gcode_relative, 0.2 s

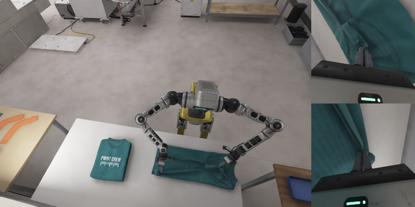R 516 -235 32, 61 0 -79, 79 1 61, 4. L 391 225 56, 36 -45 -82, -51 64 -57, 3. Base. Camera 816 -134 1391, -57 -17 -81, -21 98 -6

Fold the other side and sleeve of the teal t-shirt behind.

T1 G91 G1 X-0.1 Y0.1 Z0.4 A0.0 B0.0 C0.0 S1.4
T2 G91 G1 X0.0 Y0.0 Z0.0 A0.0 B0.0 C0.0 S0.0
